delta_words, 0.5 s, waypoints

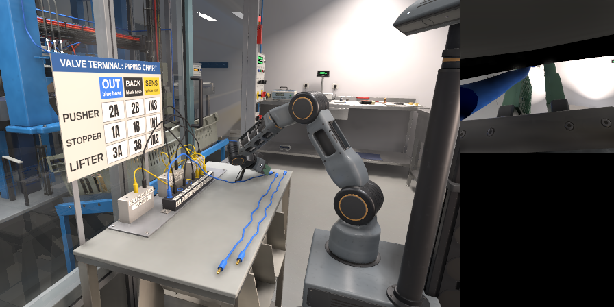R 152 380 1167, 66 52 55, -64 0 77, 19. Base. Camera 408, 0 26 97, 100 -1 0

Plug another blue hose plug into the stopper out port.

R right 18 down 6 away 10 B500500500
